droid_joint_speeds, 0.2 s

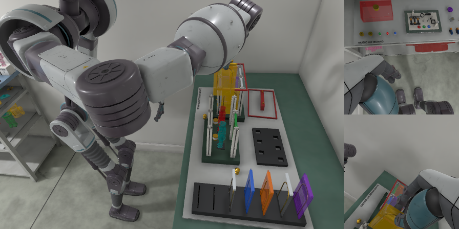R joints 112 41 -90 102 118 -60 -37, 638 -9 1186, -1 4 -100, -4 100 4, 3, tips 22 45 153, 33 69 154, 9 68 155. L joints -13 8 2 137 27 -107 37, 233 136 786, -56 -50 -66, -69 -16 71, 119, tips 21 14 152, 30 -130 154, 6 -130 154. Torso joints 527. Base. Camera 600 -828 1635, -17 74 -65, 98 16 -7

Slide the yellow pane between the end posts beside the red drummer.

[-0.01, 0.00, -0.03, 0.01, -0.01, 0.04, -0.01, 1.00, 0.000, 0.000, 0.000, 0.000, 0.000, 0.000, 0.000, 0.000, 0.000, 0.00, 0.00, 0.00, 0.00, 0.00, 0.00, 0.00, 0.00, 0.000, 0.000, 0.000, 0.000, 0.000, 0.000, 0.000, 0.000, 0.000, -0.001, 0.000, 0.000, 0.00]
